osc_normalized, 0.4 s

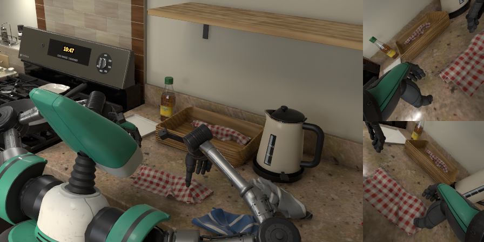R 464 -124 976, -2 10 -99, 96 28 1, 65, tips 15 7 125, 21 87 125, 4 87 125, -13 87 122, -28 89 109. L 460 130 980, -2 -7 -100, -98 19 1, 55, tips 16 -12 124, 21 -82 125, 4 -82 125, -13 -83 121, -27 -84 109. Base. Camera -435 -627 1638, 77 47 -42, 54 -84 4

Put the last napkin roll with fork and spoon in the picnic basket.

[0.008, 0.002, -0.028, 0.001, 0.000, 0.021, -0.43, 0.000, -0.009, 0.000, 0.000, 0.007, 0.000, 0.000, 0.012, 0.000, 0.006, 0.013, 0.000, -0.005, 0.013, -0.004, -0.001, -0.001, -0.036, 0.000, 0.000, 0.000, -0.14, 0.000, 0.000, 0.000, 0.000, 0.000, 0.000, 0.000, 0.000, 0.000, 0.000, 0.000, 0.000, 0.000, 0.000, 0.000, 0.000, 0.000, 0.000]
